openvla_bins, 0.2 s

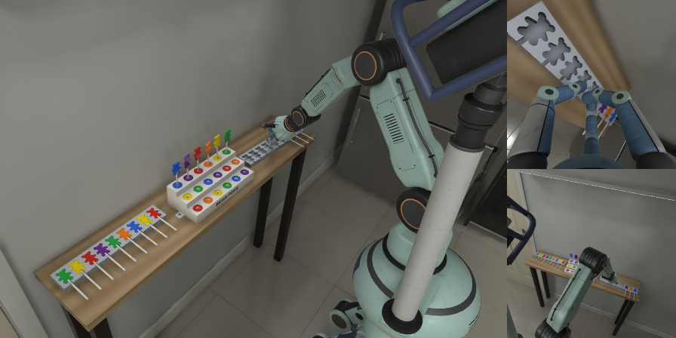R 68 -124 1457, -41 22 88, 40 -83 39, 12, tips 0 -17 146, -6 -4 134, -15 9 147. Base. Camera 908, 9 -77 -64

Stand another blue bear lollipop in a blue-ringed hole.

136 126 134 123 135 123 21 128 128 128 128 128 128 128 128 128 128 128 128
